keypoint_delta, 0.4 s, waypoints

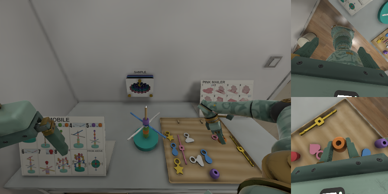R 439 530 344, 45 75 -49, -50 -24 -83, 35. L -233 218 92, 0 100 -1, 89 0 46, 110. Base. Head -27 34. Camera 616, 0 57 82, 100 0 0

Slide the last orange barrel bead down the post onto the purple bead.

R466467498447516486498526541 L500500500 B500500500
